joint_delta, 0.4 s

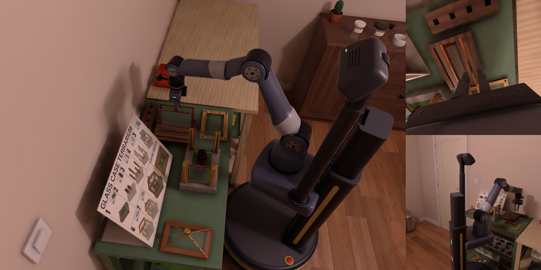R joints -10 43 61 1 76 -16, 597 96 132, -1 1 -100, 43 -90 -2, 22. Torso joints 445. Base. Camera 8 924 1143, 30 -57 -77, -85 -52 5

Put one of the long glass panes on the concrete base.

R500511516500472499500 B500500500
